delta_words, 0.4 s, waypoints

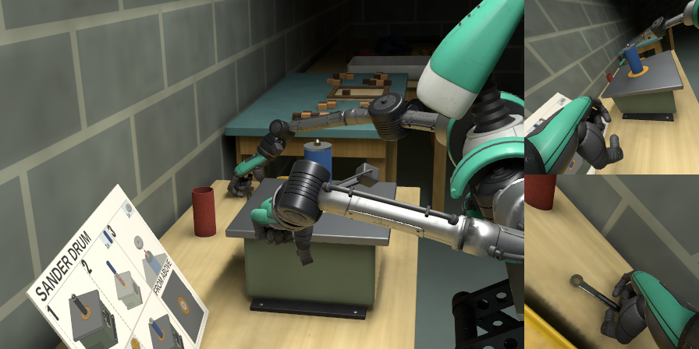R -64 638 1812, 0 100 0, -100 0 -1, 13, tips 17 27 106, 17 67 107, 6 43 74, -10 40 66, -21 39 60. L 35 425 958, 9 94 33, 37 28 -89, 14, tips 18 -27 107, 17 -67 108, 6 -44 74, -10 -40 66, -21 -39 60. Base. Camera 633, -1 30 95, 100 4 0

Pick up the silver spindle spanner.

R down 4 tipaway 0 close 6t500505500i500496501m500500500l500500500 L down 1 tipaway 0i500500500m500500500r500500500l500500499 B500500500
